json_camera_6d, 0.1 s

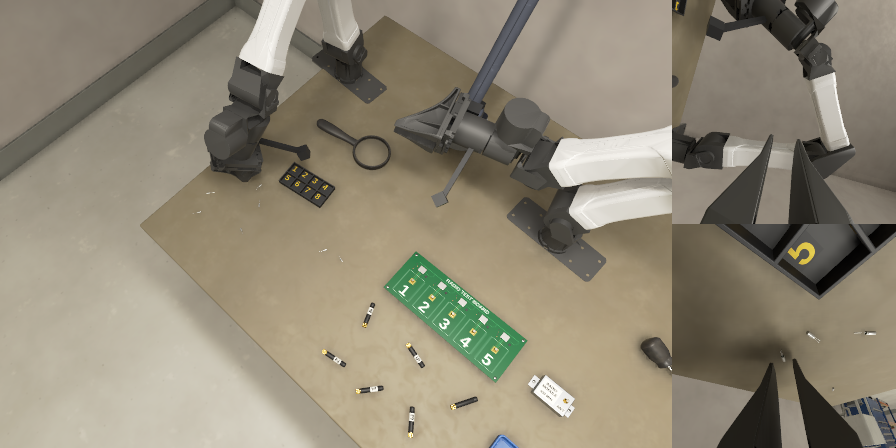R -195 -106 1005, -45 48 75, 27 88 -39, 17. L 115 -169 823, -89 -42 16, -6 -24 -97, 20. Camera 888, -3 -41 -91
{"right": {"position": [-0.195, -0.106, 1.005], "rotation": [0.850, -0.023, 0.527, 0.267, 0.880, -0.394], "gripper": 0.017}, "left": {"position": [0.115, -0.169, 0.823], "rotation": [-0.447, 0.874, -0.188, -0.063, -0.240, -0.969], "gripper": 0.020}}

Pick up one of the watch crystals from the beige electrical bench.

{"right": {"position": [-0.195, -0.103, 1.009], "rotation": [0.848, -0.026, 0.529, 0.272, 0.879, -0.392], "gripper": 0.017}, "left": {"position": [0.114, -0.169, 0.823], "rotation": [-0.449, 0.873, -0.189, -0.061, -0.241, -0.968], "gripper": 0.020}}
